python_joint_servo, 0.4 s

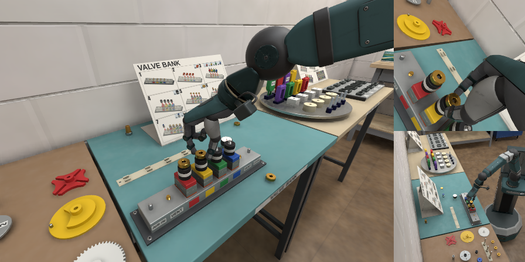R joints 42 19 91 33 0, 523 -392 121, 0 0 -100, 75 -66 0, 12, tips 14 29 125, 15 66 126, 6 45 70. Torso joints 472. Base. Camera 600 -55 360, -17 -86 -47, -98 21 -2
arm.servo_j([0.727, 0.331, 1.588, 0.573, -0.001])
arm.gripper.move(0.012)
arm.move_thumb(0.014, 0.029, 0.125)
arm.move_index(0.015, 0.066, 0.126)
arm.move_middle(0.006, 0.045, 0.070)
torso.move(0.472)
base.move(0.000, 0.000, 0.000)

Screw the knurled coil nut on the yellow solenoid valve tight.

arm.gripper.move(0.008)
arm.move_thumb(0.001, 0.032, 0.125)
arm.move_index(0.030, 0.063, 0.125)
arm.move_middle(0.006, 0.045, 0.069)
